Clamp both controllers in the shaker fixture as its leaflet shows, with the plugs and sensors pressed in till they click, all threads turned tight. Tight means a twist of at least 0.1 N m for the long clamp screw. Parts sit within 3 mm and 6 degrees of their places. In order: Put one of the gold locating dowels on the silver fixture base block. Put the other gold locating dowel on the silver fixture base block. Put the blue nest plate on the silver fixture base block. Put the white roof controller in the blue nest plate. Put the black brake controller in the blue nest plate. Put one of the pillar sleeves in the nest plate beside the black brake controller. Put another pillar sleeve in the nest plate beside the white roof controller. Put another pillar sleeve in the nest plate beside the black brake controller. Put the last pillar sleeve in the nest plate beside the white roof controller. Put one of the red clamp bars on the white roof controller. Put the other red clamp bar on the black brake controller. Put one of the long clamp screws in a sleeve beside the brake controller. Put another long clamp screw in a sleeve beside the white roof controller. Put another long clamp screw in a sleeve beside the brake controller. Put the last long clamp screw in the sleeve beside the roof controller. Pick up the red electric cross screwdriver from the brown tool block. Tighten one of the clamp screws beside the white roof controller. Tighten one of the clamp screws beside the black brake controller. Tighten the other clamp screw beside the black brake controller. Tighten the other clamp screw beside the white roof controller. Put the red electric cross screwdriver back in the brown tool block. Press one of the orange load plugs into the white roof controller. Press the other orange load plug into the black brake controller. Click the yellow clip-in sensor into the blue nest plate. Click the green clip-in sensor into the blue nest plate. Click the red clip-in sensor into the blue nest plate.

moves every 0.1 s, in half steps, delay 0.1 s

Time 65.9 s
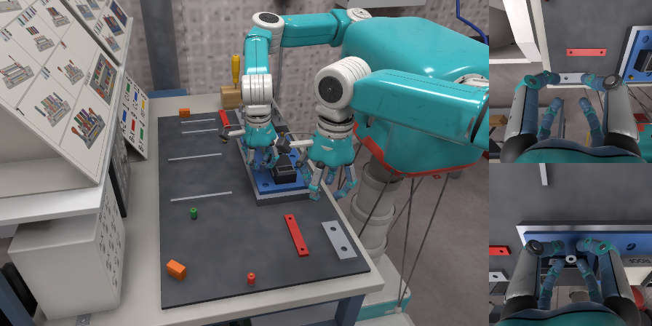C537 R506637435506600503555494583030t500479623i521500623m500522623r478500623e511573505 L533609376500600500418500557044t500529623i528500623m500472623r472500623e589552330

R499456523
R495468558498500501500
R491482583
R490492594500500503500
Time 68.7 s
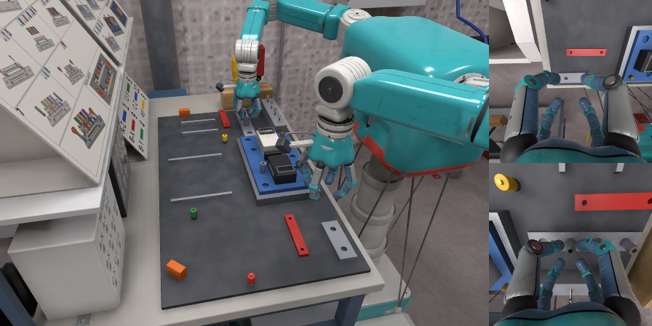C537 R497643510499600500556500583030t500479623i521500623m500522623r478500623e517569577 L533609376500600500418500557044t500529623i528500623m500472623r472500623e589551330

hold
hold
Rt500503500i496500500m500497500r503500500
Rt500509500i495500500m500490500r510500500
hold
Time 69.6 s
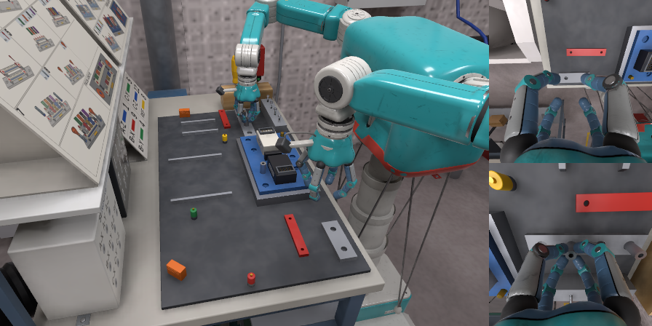C537 R497645510499600500555501583014t500487623i515500623m500514624r487500623e516571577 L533609376500600500418500557044t500529623i528500623m500472623r472500623e589551330

Rt500523484i468500475m500466473r532500474
R501494502t500526481i465500469m500464467r535500469
R501476502m500466470r532500473
R502454496t500519487i470500477m500473479r524500482
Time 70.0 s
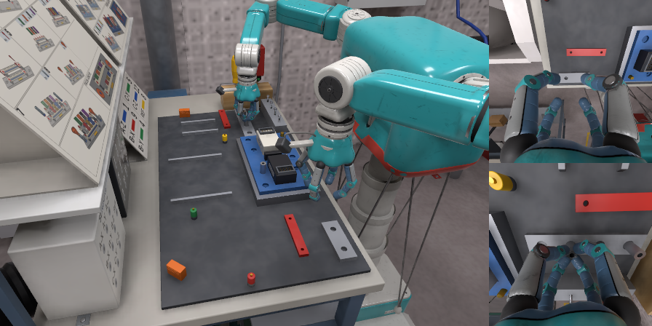C537 R497644510499600500556500583008t500489621i514500622m500510621r491500620e516571577 L533609376500600500418500557044t500529623i528500623m500472623r472500623e589551330

R504444472t500517489i471500480m500478485r519500487
R507444445i471500479
R509452424t500518488i470500478m501477484
R510458416m501477484e471480430
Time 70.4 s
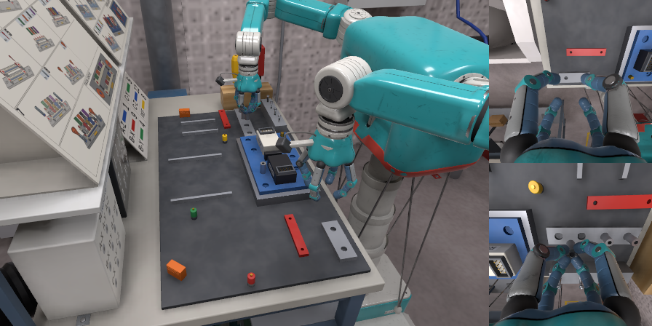C537 R498633502499600500556501583007t500489622i515500623m500509621r492500620e515566573 L533609376500600500418500557044t500529623i528500623m500472623r472500623e589551330

R510462416m502477484e473480423
R512462415m502477484
R511462413i470499478m502478484r519499487
R511464413t501518488i470499478m502478484r519499487
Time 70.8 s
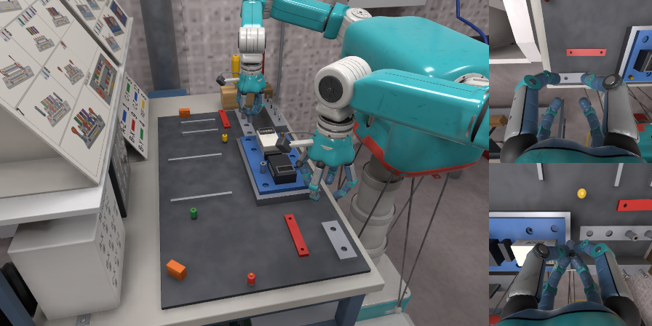C537 R500625485499600500556500583007t500489622i515500623m500509621r492500620e509562556 L533609376500600500418499557044t500529623i528500623m500472623r472500623e589551330

R511470413t501518488i470499478m503478484r519499487
R511484420t501518488i470499478m503478484r519499487
R507522445t501518488i470499478m503478484r519499487
R506556474t501518489i470499478m503478485r519499488
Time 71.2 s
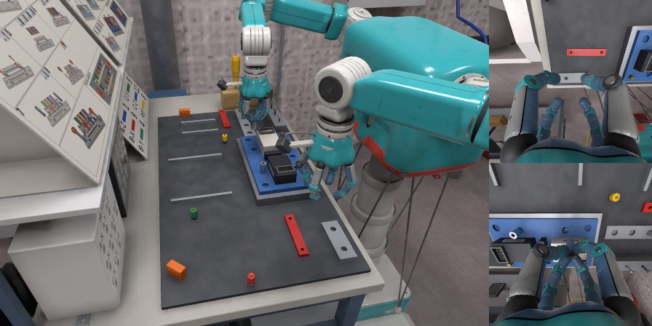C537 R502620464499600500555500583007t500489622i515500623m500509621r492500620e507560538 L533609376500600500418500557044t500529623i528500623m500472623r472500623e589551330

R502562493t501518489i470499478m504478485r518499488
R502546499t501518489i470499478m504478485r519499488
R503522500t501518488i470499478m504478485r518498488
Rt501518488i471499478m504479486r518498488
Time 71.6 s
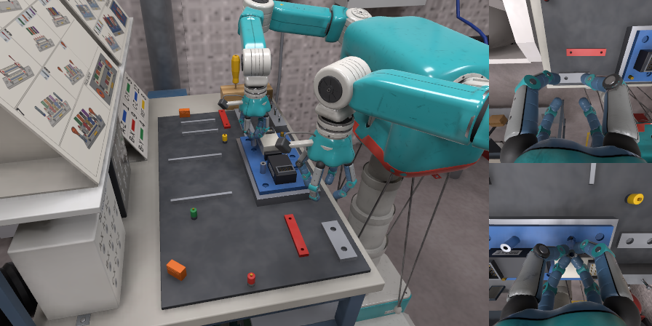C537 R503633462500600500556500583008t500489622i515500623m500509621r492500621e505567534 L533609376500600500418500557044t500529623i528500623m500472623r472500623e589551330

Rt501518488i471498478m504480486r517498489
Rt501518488i471498478m505480486r517498489
Rt501518488i471498478m505480486r517498489
R500500500502500496500t501518488i470498478m505480486r517498489
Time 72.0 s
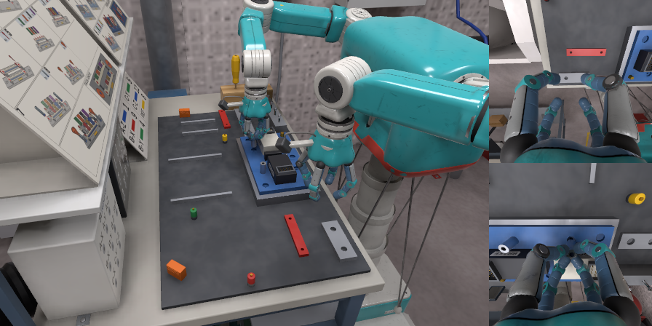C537 R503633462499600500556500583008t500489622i515500622m500509621r492500621e505567534 L533609376500600500418500557044t500529623i528500623m500472623r472500623e589551330

R500504500505500489500t501518488i470498477m505479486r517498489
R499506498506500488500t501518488i470498477m505479486r517498489
R499506498506500488500t501518488i470498477m505480487r516498490
R500506500506500491500t501518488i469498477m505480487r516498490
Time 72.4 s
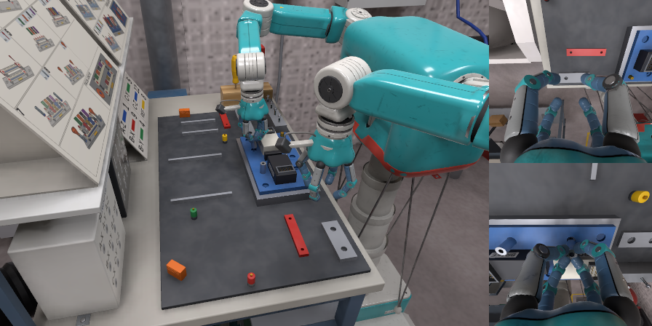C537 R502634462507600503555493583008t500489622i515500622m500510621r492500621e505569532 L533609376500600500418500557044t500529623i528500623m500472623r472500623e589551330

R500504500504498495500t501518488i469498477m505480487r516498490
R500504500t501518487i469498476m506480486r516498490
R500506500502500499500t501518487i469498476m506480486r516498490
R497504500t502518488i469498476m506480487r515498491
